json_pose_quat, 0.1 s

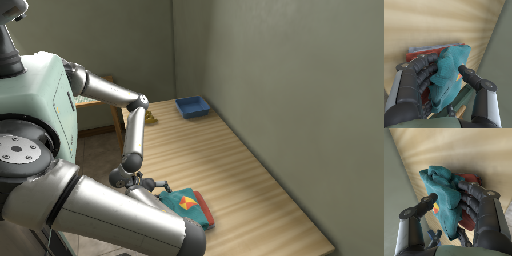R 360 -82 92, 69 1 -72, -72 1 -69, 41, tips 0 -30 145, 23 29 147, 0 28 147, -23 29 147. L 373 65 96, 70 -1 -72, 72 2 70, 41, tips 0 30 145, 23 -28 147, 0 -29 147, -23 -29 147. Base. Camera 268 -572 897, 28 77 -57, 94 -34 0
{"right": {"position": [0.360, -0.082, 0.092], "rotation": [0.269, -0.655, 0.658, -0.257], "gripper": 0.041, "thumb": [0.000, -0.030, 0.145], "index": [0.023, 0.029, 0.147], "middle": [0.000, 0.028, 0.147], "ring": [-0.023, 0.029, 0.147]}, "left": {"position": [0.373, 0.065, 0.096], "rotation": [0.273, 0.651, 0.660, 0.258], "gripper": 0.041, "thumb": [0.000, 0.030, 0.145], "index": [0.023, -0.028, 0.147], "middle": [0.000, -0.029, 0.147], "ring": [-0.023, -0.029, 0.147]}, "base": [0.000, 0.000, 0.000]}

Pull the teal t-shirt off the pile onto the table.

{"right": {"position": [0.361, -0.082, 0.095], "rotation": [0.279, -0.651, 0.653, -0.268], "gripper": 0.040, "middle": [0.000, 0.029, 0.147]}, "left": {"position": [0.374, 0.065, 0.099], "rotation": [0.281, 0.648, 0.656, 0.268], "gripper": 0.038, "thumb": [0.000, 0.029, 0.145], "middle": [0.000, -0.028, 0.147], "ring": [-0.023, -0.028, 0.147]}}
